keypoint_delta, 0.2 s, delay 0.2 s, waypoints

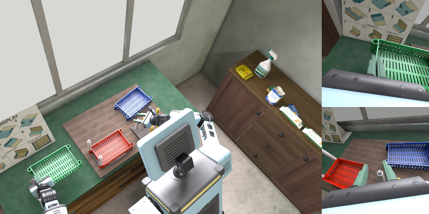R 107 1552 864, -74 58 34, 42 0 91, 42. L -426 1585 459, -53 56 64, 77 -1 64, 2. Base. Camera 2545, 14 84 52, 99 -16 0

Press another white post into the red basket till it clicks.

R506529511501502494497502495 L499500500497500497504500503 B500500500
